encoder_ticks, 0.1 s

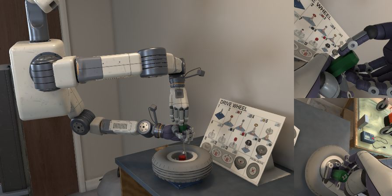R joints 93 12 -104 73 92 -95 164, 586 -50 1107, 8 33 -94, -22 -91 -34, 26, tips 15 27 124, 21 68 126, 4 67 125, -13 62 122, -27 64 109. L joints 19 6 -39 80 48 -5 59, 601 -106 1053, 23 -97 -3, -97 -23 5, 11, tips 15 -7 125, 19 -32 83, 6 -33 82, -9 -30 79, -18 -32 71. Torso joints 879. Base. Camera 85 -1429 1562, 24 94 -24, 96 -26 -6
3102,2183,865,2881,3091,971,3920,26,15,27,124,21,68,126,4,67,125,-13,62,122,-27,64,109,2262,2114,1603,2955,2596,1990,2724,11,15,-7,125,19,-32,83,6,-33,82,-9,-30,79,-18,-32,71,879,0,0,2048

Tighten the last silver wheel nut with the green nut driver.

3103,2189,865,2888,3084,979,3890,25,14,26,124,21,69,126,4,68,125,-13,63,122,-27,65,109,2262,2114,1603,2954,2595,1989,2724,10,15,-7,125,19,-32,83,6,-33,82,-9,-31,77,-18,-33,72,879,0,0,2048
